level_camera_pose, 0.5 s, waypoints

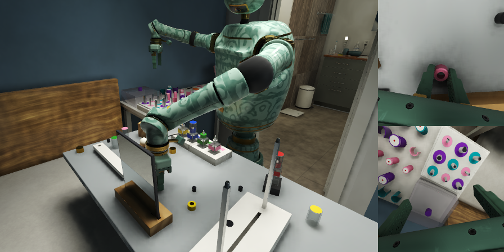R -191 219 1413, 1 100 0, -12 0 -99, 110. L -87 460 577, -1 100 0, 43 0 -90, 23. Base. Camera 1275, 1 41 91, 100 -2 0
R452555603501600500488500401110 L478615394499600500543500410023 B500500500

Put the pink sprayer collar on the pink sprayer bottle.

L478603394499600500543500410014
